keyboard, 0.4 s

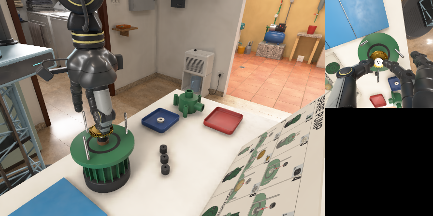R -142 277 407, -1 100 0, -54 0 84, 21, tips 0 -25 176, 30 94 176, 0 20 178, -30 94 176. Base. Camera 467, 2 51 86, 100 -3 0

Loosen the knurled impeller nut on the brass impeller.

> r5 w1 e20 z4 thumb 0 -8 1 middle 0 9 2
